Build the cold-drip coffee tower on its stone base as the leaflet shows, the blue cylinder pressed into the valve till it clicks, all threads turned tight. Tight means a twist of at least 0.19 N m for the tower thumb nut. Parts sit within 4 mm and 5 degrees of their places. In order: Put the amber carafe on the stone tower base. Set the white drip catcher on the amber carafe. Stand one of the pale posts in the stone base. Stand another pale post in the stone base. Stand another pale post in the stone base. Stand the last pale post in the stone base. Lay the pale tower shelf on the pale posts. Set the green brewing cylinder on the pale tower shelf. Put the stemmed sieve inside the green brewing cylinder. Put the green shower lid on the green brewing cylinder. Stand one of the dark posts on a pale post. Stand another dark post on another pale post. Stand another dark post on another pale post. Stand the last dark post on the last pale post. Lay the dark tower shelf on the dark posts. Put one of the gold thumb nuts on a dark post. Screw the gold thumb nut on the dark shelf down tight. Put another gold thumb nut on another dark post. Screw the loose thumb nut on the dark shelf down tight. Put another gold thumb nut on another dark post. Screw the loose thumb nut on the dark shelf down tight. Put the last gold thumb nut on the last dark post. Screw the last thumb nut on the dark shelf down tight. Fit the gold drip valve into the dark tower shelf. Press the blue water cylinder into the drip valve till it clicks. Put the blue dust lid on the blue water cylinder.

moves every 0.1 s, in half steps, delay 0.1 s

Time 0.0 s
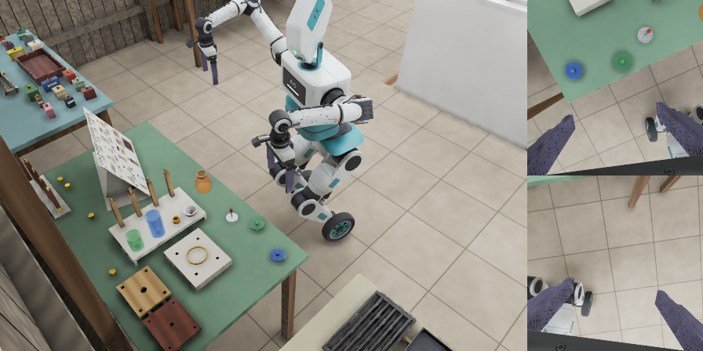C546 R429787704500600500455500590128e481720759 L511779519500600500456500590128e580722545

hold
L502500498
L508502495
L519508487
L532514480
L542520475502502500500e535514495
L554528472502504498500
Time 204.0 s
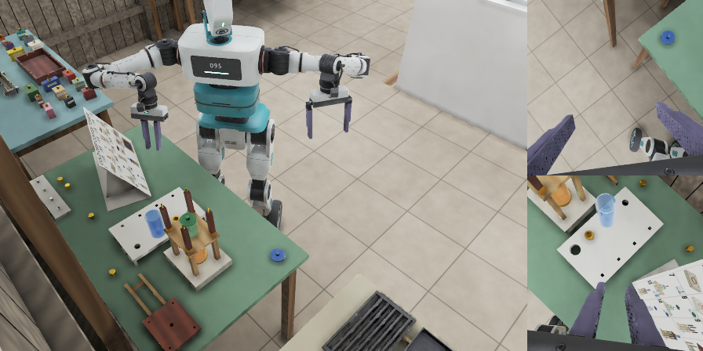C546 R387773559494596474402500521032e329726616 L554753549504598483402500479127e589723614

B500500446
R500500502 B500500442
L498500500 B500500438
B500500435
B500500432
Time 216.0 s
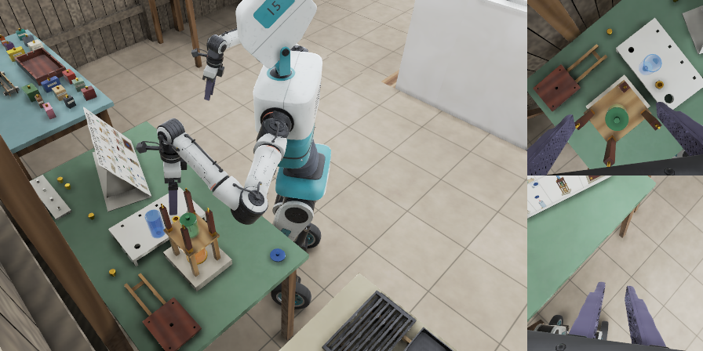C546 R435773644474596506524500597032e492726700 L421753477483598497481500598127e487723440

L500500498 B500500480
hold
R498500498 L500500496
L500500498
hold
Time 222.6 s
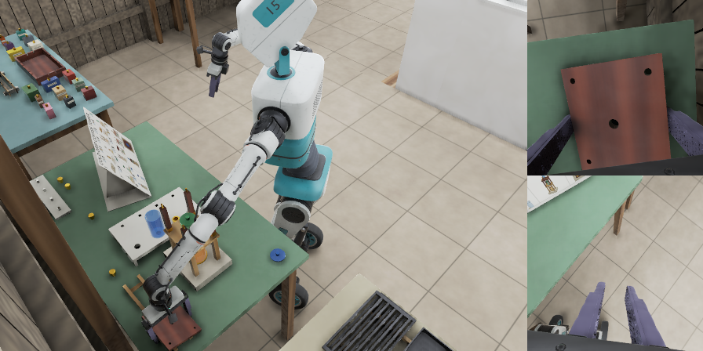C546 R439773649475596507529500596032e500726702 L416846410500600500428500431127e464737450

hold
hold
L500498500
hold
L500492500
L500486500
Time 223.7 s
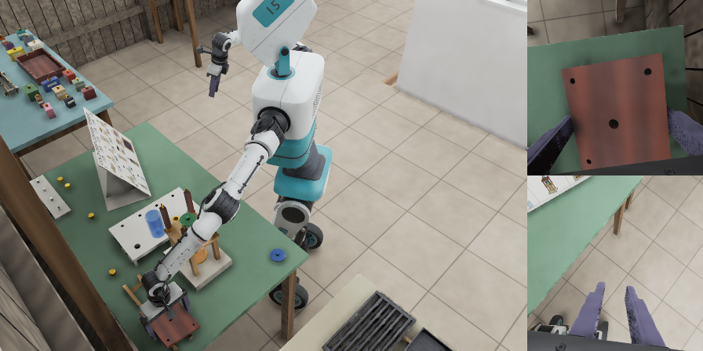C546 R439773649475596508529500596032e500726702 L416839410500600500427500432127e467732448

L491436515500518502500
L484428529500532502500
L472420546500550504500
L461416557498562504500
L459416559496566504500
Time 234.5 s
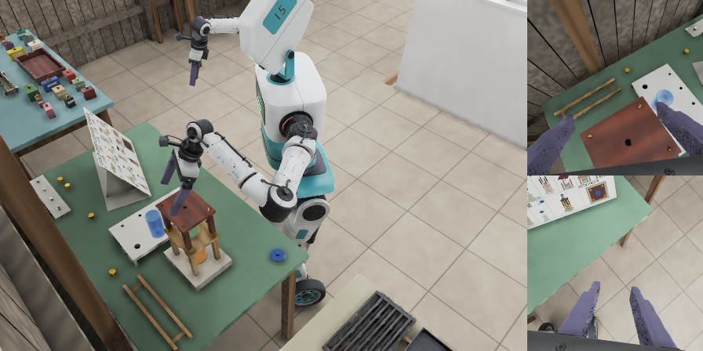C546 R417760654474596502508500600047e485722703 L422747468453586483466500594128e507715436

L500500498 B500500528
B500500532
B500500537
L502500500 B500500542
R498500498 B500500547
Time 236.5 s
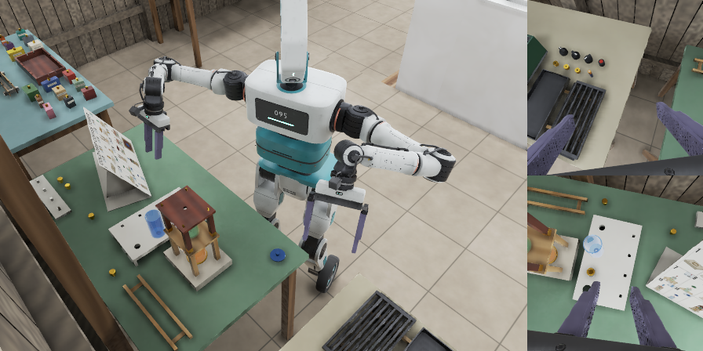C546 R396760531483597480426500567047e399723618 L548747423485586452405500530128e623716469

B500500585
B500500585
B500500585
B500500584
B500500583
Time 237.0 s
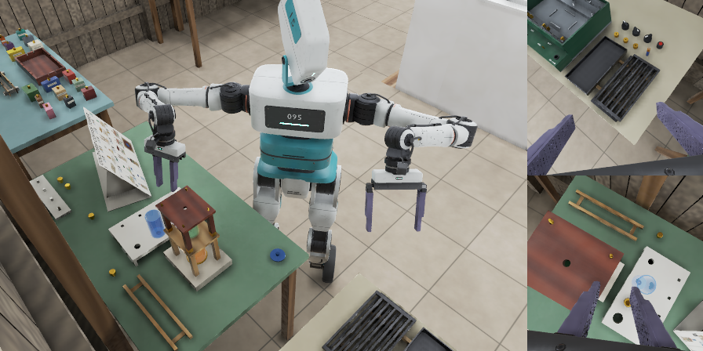C546 R419761486491597475407500536047e391723564 L599747439503586450400500494128e655716512

B500500582
B500500581
B500500579
R498498500 B500500576
B500500573
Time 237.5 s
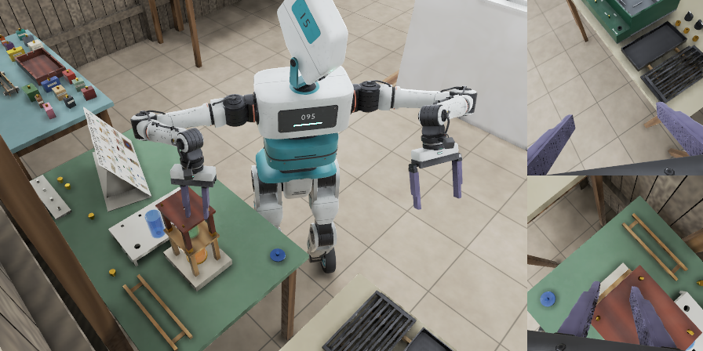C546 R447760459498597474400500509047e397723530 L633747463516586452406500467128e666716545

B500500571
B500500568
B500500564
B500500561
B500500557
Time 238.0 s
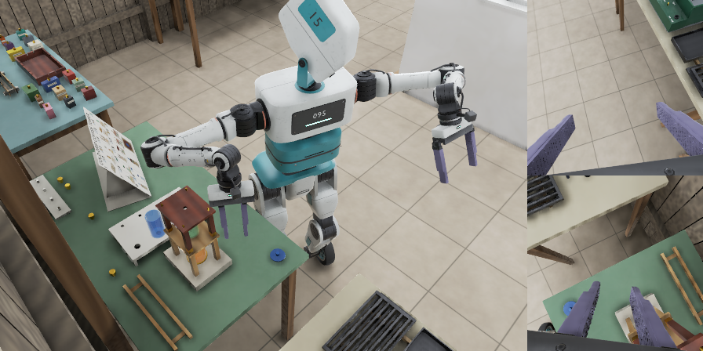C546 R482760440505596474402500481047e417723491 L659747496529586459419500442128e667716588

B500500553
L498500498 B500500549
R498500502 B500500545
B500500540
B500500535
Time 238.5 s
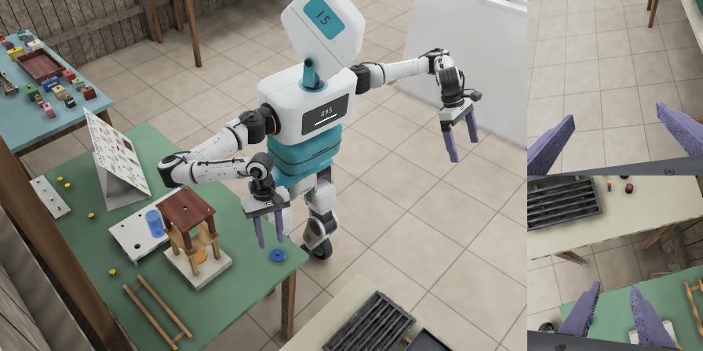C546 R505760434510596475406500465047e430723475 L670747518536586464430500429128e663716609

B500500531
B500500526
B500500520
B500500515
R498500500 L500500498 B500500511
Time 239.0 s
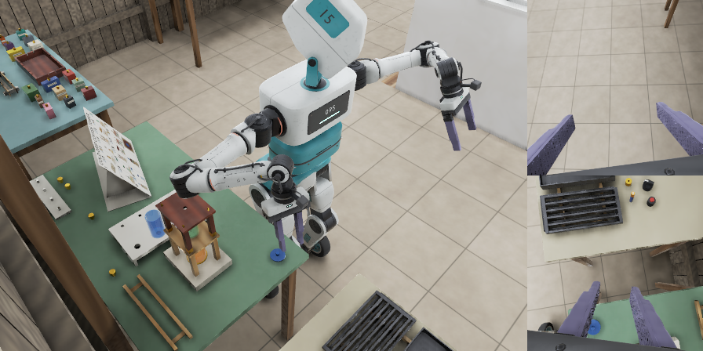C546 R519760432512596477411500455047e442723463 L674747534539586468437500422128e658716624

hold
B498500501
B493500500
L498500500 B485500500
B477500500
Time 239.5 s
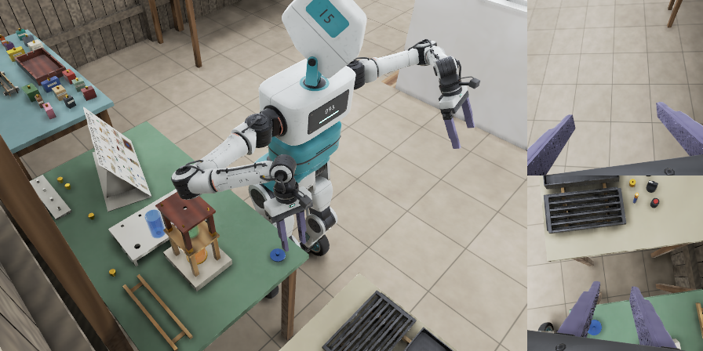C546 R519760433512596477411500454047e443722464 L674747536539587469438500421128e656716626

B470500499
B463500499
B457500500
B452500500
B447500499
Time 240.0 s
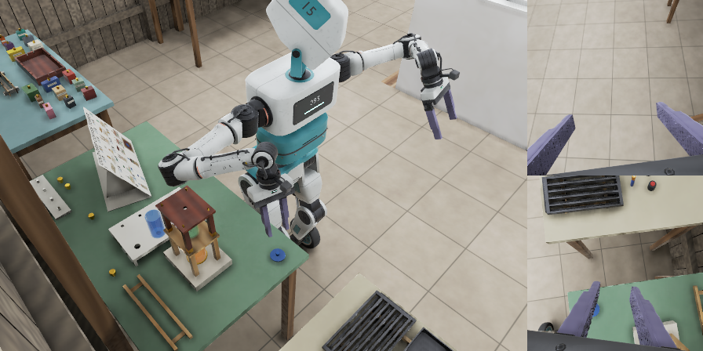C546 R506760448512596477411500454047e431722477 L661747550539587469438500421128e645716639

B442500499
R498500500 B437500499
B434500499
B432500499
B431500499
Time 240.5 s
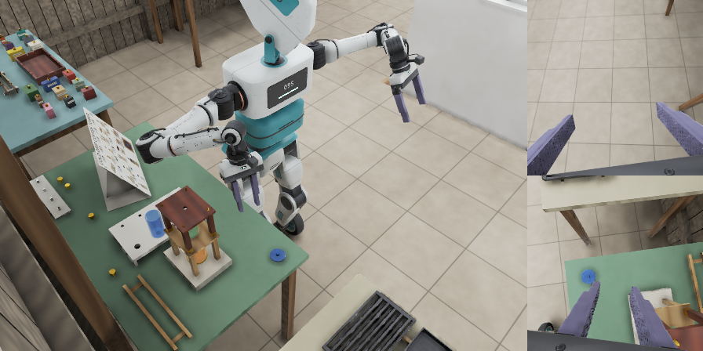C546 R483760473512596477411500455047e408722502 L638747575539586469438500422128e623716663

B430500499
B429500499
B430500499
B431500499
B433500499
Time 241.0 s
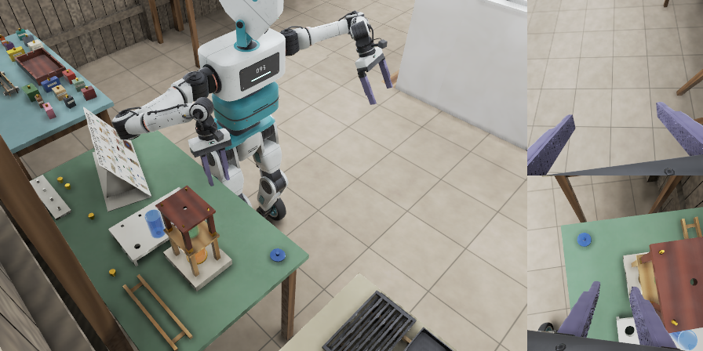C546 R456760502512596476411500455047e382722531 L612747603539586468438500422128e598716691

B437500499
B441500499
B445500499
B449500500
B455500500
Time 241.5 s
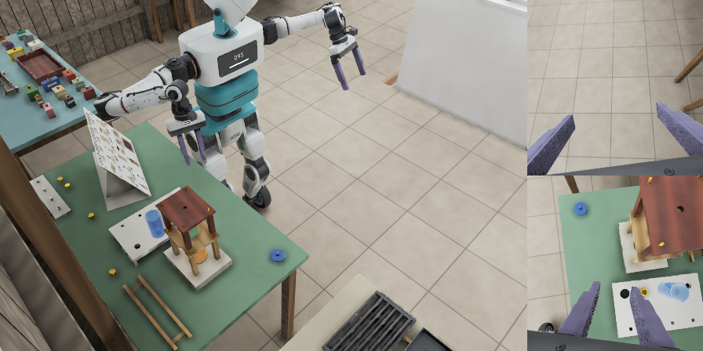C546 R434760527512596476411500455047e359722557 L590747628539586468437500422128e575716716

B462500499
B468500499
B475500500
B482500500
B490500500
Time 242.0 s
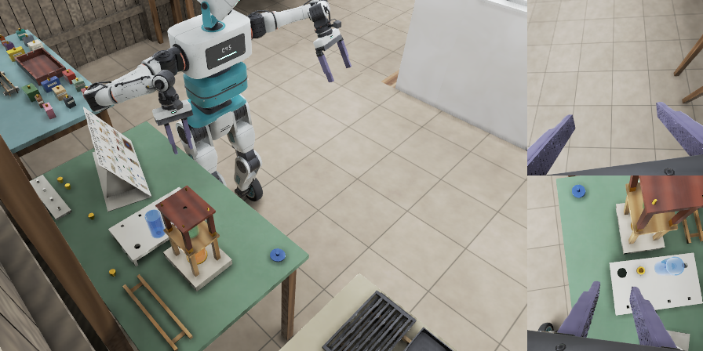C546 R422760541512596476410500455047e346722572 L578747642539586468437500422128e562716731

hold
hold
hold
hold
hold
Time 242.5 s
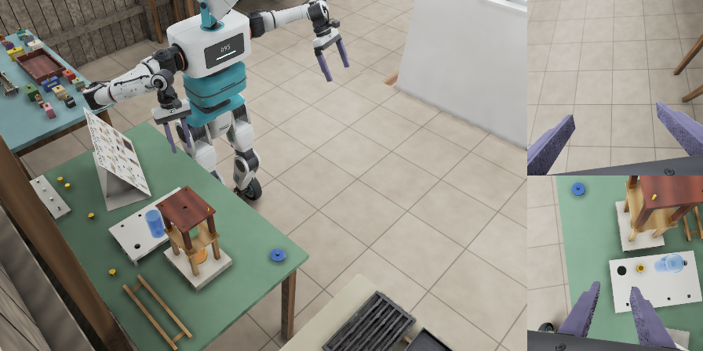C546 R421760542512596476410500455047e344722574 L577747642539586468437500422128e561716733

hold
R494476500
R482452499
R448456494502498502500
R409476487504496502500
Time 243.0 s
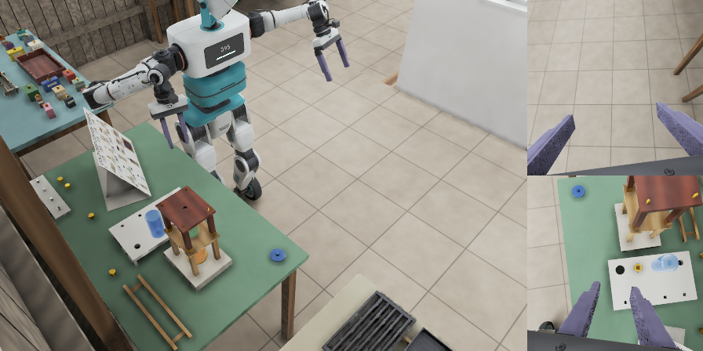C546 R416753541512597477411500455047e343722576 L577747643539586468437500422128e561716733

R387494483504496502500
R381506483504496504500
R383510483504494504500
R383512485504494504500e459502567
R381514485504496504500
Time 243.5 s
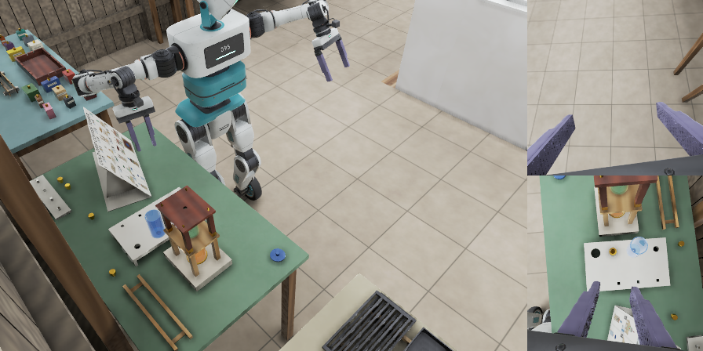C546 R387754537511598481413500451047e329720592 L577747642539586468437500422128e561716733

R381514485504496504500
R381518489504496504500
R382524493504496504500
R384534501504494504500e484504545
R387542509504494506500e487508543
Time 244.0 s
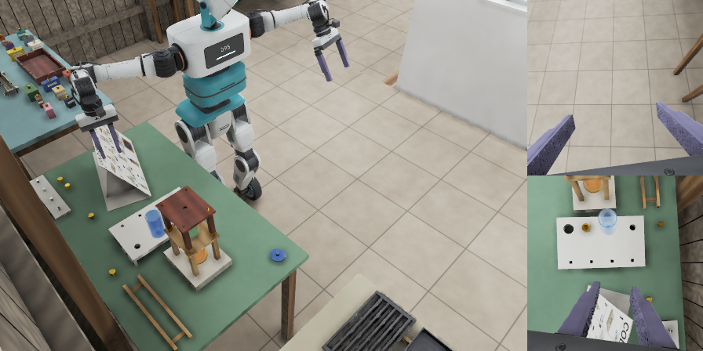C546 R354759534509599485415500447047e322720608 L577747643539586468437500422128e561716733

R392550518504496506500
R398556524504496504500
R403564533504494504500
R411570539504494504500
R416574544504496504500
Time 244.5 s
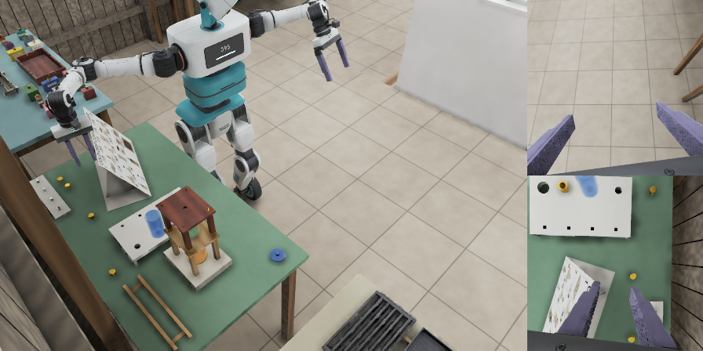C546 R326775541506599490418499442047e319722620 L577747642539586468437500422128e561716733

R420576546504496504500e497520542 Le500500498
R422578548504496504500
R422580548504496502500
R422578548504496502500
R424578548504496504500
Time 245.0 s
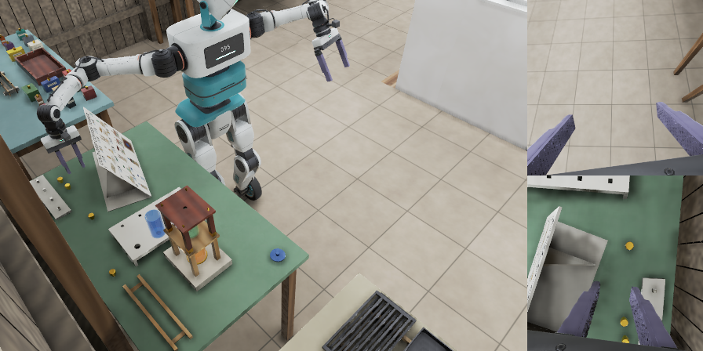C546 R302799555504600494421500439047e318728632 L577747642539586468437500422128e561716733

R422578548504494504500
R422578548504494504500
R422578548504496504500
R424580546504496504500
R433582541504496502500
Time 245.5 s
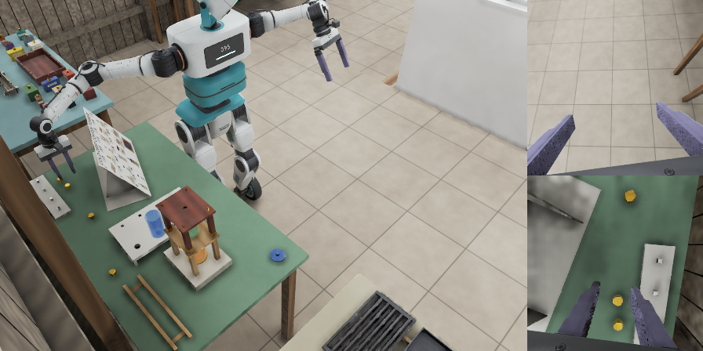C546 R283819567502600498424500435047e319734632 L577747643539586468437500422128e561716733

R443580536502496502500
R464566521
R485548507
R496526500502500504500
hold
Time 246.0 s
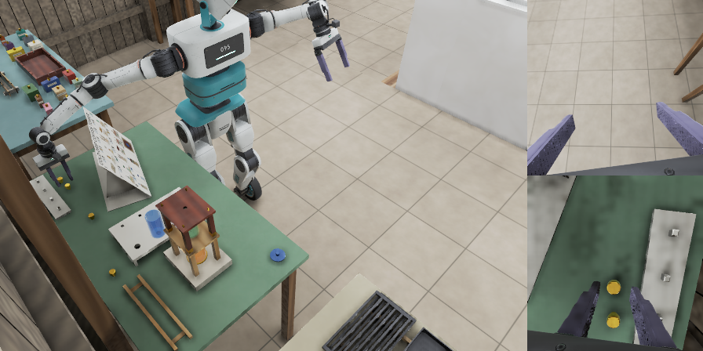C546 R272836573501600499425501433047e321744625 L577747643539586468437500422128e561716733

R502500498500500500500
hold
hold
R500516502
R502532504
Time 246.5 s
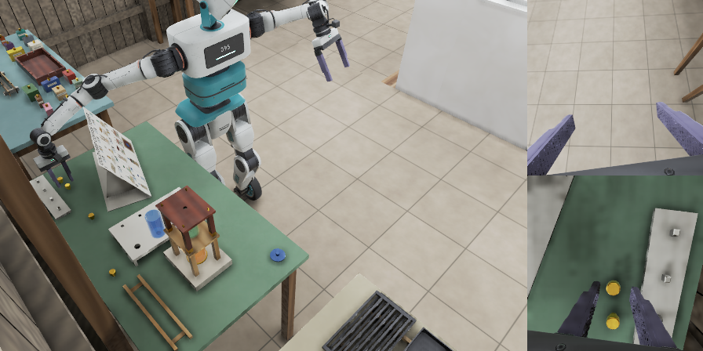C546 R272837573501600500425500433047e321745625 L577747643539586468437500422128e561716733

R502538502
R500532502500502502460
R500518500500502502460
R500506500500500500460
hold
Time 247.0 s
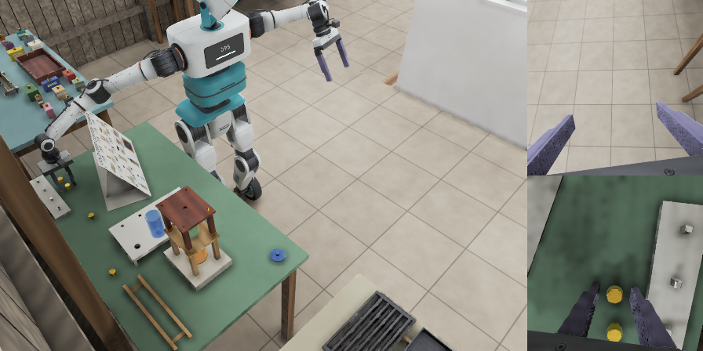C546 R272845574500600500425500434039e323749623 L577747642539586468437500422128e561716733

R500500500500500500472
hold
R498496502
R498474502
R502448496500498500500
R517426481504492498500
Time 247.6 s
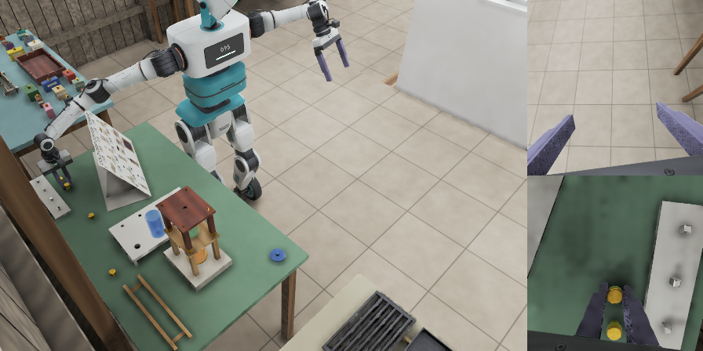C546 R272841574500600499425500434023e321746625 L577747642539586468437500422128e561716733

R535416463508484497500
R553426440512476495500
R566442425515470493500
R569448417513466493500
R567446417511466493500
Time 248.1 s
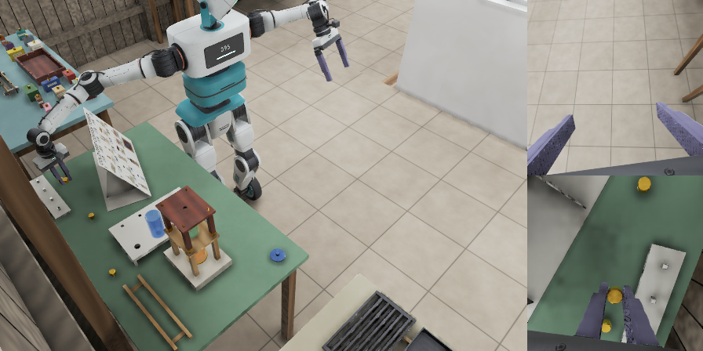C546 R285822560503600509441509420023e321736614 L577747642539586468437500422128e561716733

R565444417508464495500
R563444413504462498500
R563444415502462500500
R564444419500460500500
R570444421500456500500
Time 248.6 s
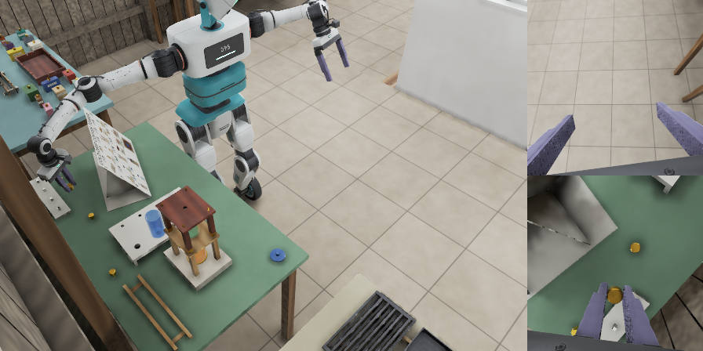C546 R301808539501599515469515406023e326730598 L577747642539586468437500422128e561716733

R574444424500456498500
R580444428500454498500
R583446434500452498500
R589446441500452496500
R593448445502450494500
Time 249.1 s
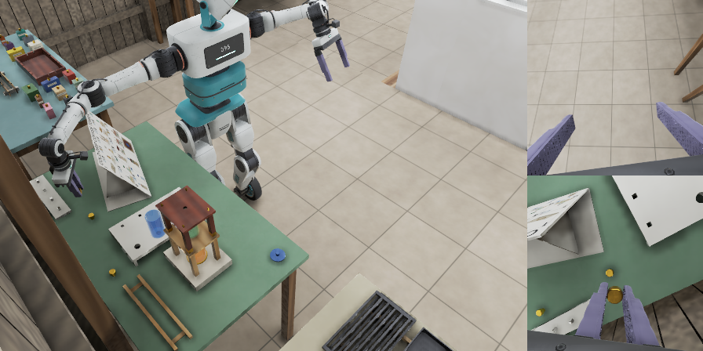C546 R322792518496599515511515402023e336725583 L577747642539586468437500422128e561716733

R596452447502448494500
R602456452500448494500
R605456460501450492500
R607458464501450492500e553474462
R611460468501448492500
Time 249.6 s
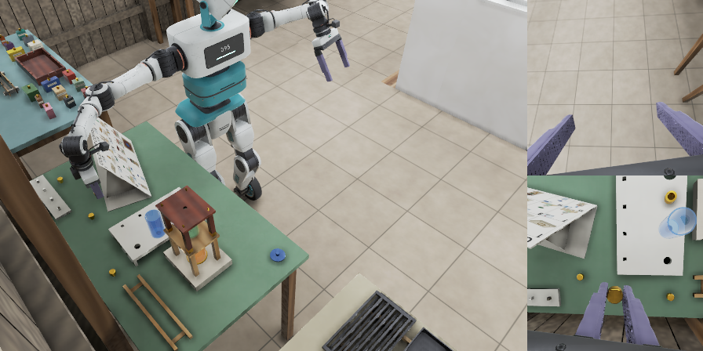C546 R352778504495599514561514422023e352719568 L577747642539586468437500422128e561716733

R612460473499448492500
R614462477499450490500
R614462479499452490500
R614462483499454492500
R613462487496454494500
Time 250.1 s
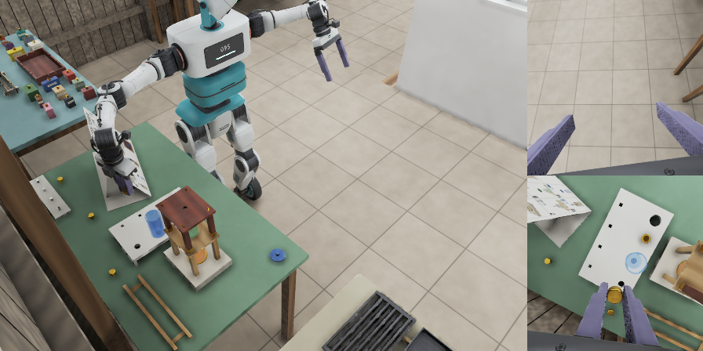C546 R380768498496599511589508455023e364715562 L577747642539586468437500422128e561716733

R613458491494454494500e560474483
R613456493494456494500e561470491
R613452497492458493500
R610456501492458493500
R602478504492462495500
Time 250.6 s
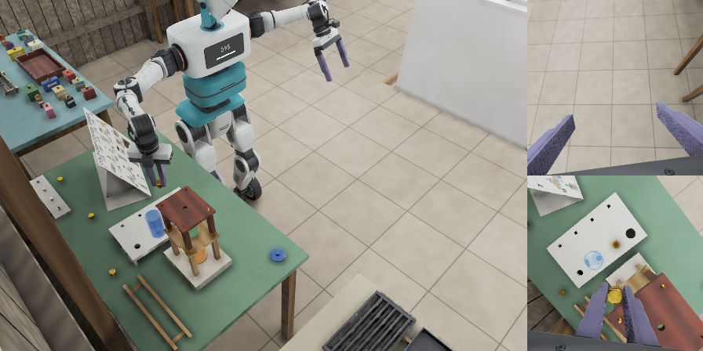C546 R412757495498600505600502497023e381708558 L577747643539586468437500422128e561716733

R586508505492468495500
R550530502496482498500
R516538501498494498500
R500528500
hold
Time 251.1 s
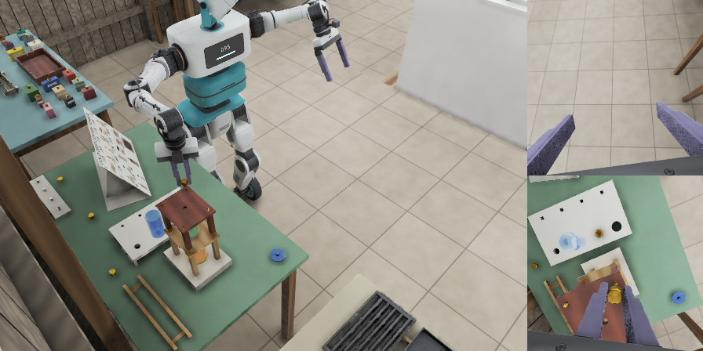C546 R430760496500600499598500520023e387710557 L577747642539586468437500422128e561716733

hold
hold
R502500502502500500500
R502502506
hold
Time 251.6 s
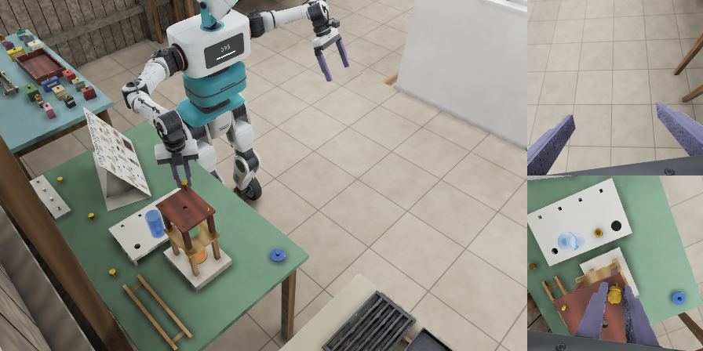C546 R430760496500600500598500520023e387710557 L577747642539586468437500422128e561716733

hold
hold
R500502500500500502500
R500506500
R500512500
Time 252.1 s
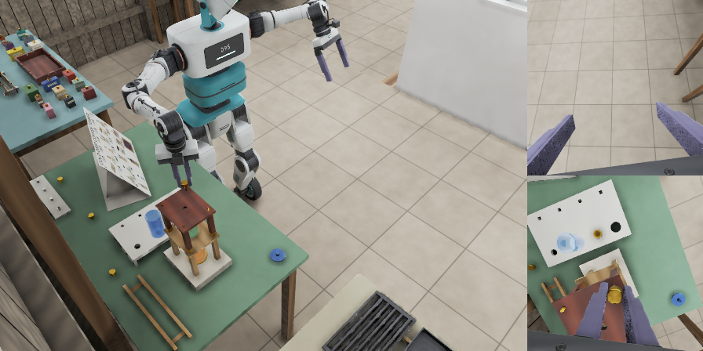C546 R430761497500600500598500520023e387710557 L577747642539586468437500422128e561716733

R500514500
hold
hold
R500500502
hold
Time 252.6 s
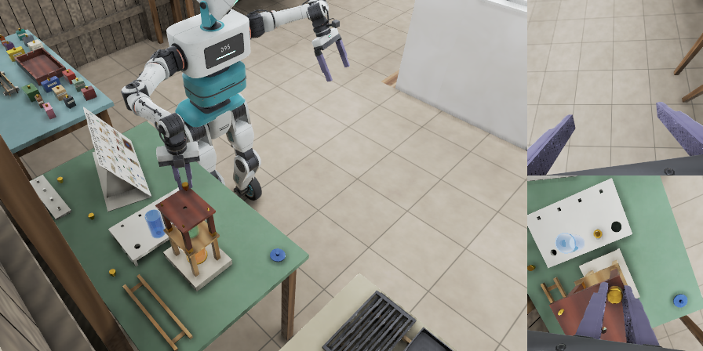C546 R430763497499600500598501520023e387711556 L577747642539586468437500422128e561716733

hold
R500506500
R500512500500500498500
R500510500
R500508500500508500500
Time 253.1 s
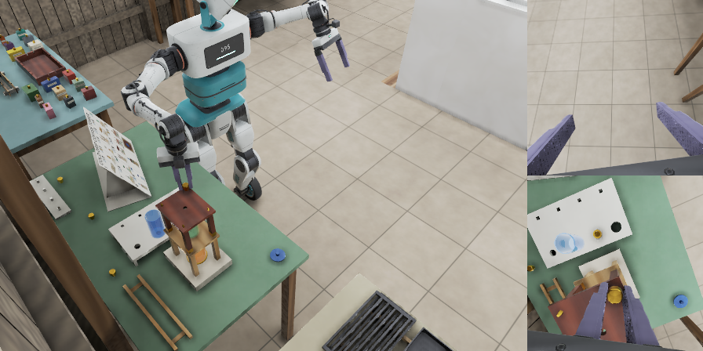C546 R430764497500600500598500520023e386712556 L577747643539586468437500422128e561716733

R500508498500544500500e500494500
R500508498500582500500
R500508498500602500500
R500508500500606500500
R498508500500606500500
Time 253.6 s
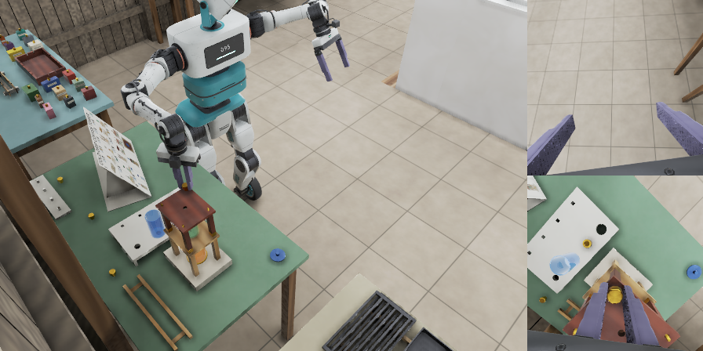C546 R430764497500600500592500460023e386711556 L577747643539586468437500422128e561716733

R498508498500604500500e498498500
R498508498502604500500
R498508500502606502500
R498508500500606502500
R496508502502606502500
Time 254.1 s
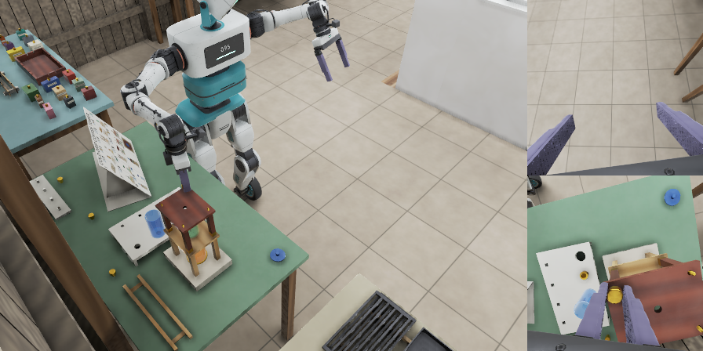C546 R430764497501600500527499404023e386711557 L577747643539586468437500422128e561716733

R496508502502606500500e500498498
R498508500502606500500e500496500
R498508500502604500500e500498500
R498508500502604502500e504498500
R498508502502606502500
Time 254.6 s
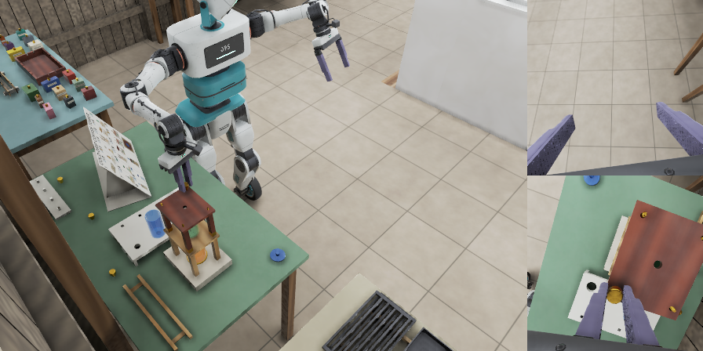C546 R430764497501600499435500424023e385711557 L577747643539586468437500422128e561716733

R498510502502606500500
R498510500502606500500
R498510500502606500500
R498510500502606502500e502496500
R498510500502604502500
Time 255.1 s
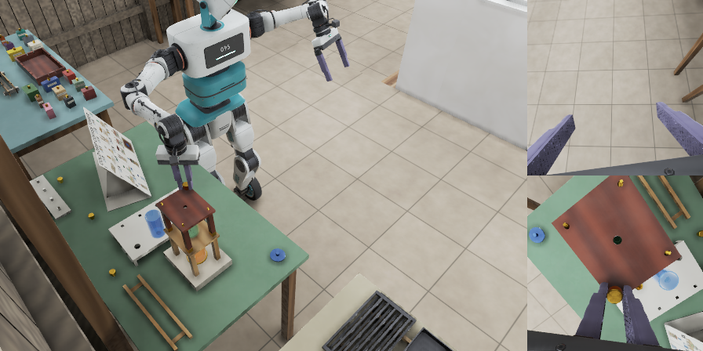C546 R430764497501600499401501513023e386711557 L577747643539586468437500422128e561716733

R498510500502604502500
R498510502502606500500
R498510502502606500500
R496510502502606502500e500498500
R498510502502606502500e500498500
